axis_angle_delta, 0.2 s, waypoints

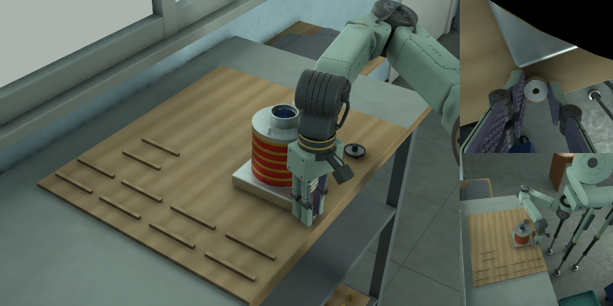R 477 149 37, 0 0 -100, -34 -94 0, 23. Base. Camera 88 918 780, 48 -65 -59, -81 -59 -1

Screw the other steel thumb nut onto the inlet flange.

position: 0.0 0.0 1.6; rotation: 0.82 -0.58 0.07 0.1; gripper: 1.3
base: 0.0 0.0 0.0
